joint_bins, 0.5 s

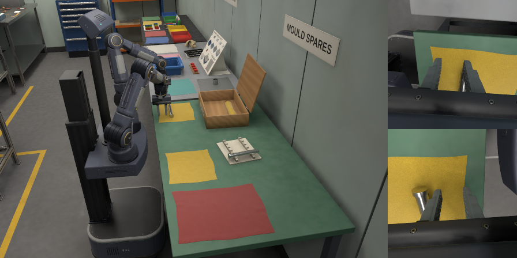R joints -58 50 7 90 -17 59 -19, 276 189 34, 0 0 -100, -100 -5 0, 33. L joints 32 -6 5 120 -20 59 -104, 285 378 75, 0 0 -100, 100 5 0, 34. Torso joints 407. Base. Camera 314 -1564 948, 8 86 -51, 99 -10 -2

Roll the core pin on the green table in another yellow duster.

128 132 127 131 127 121 129 77 122 136 137 164 114 92 164 78 128 128 128 128
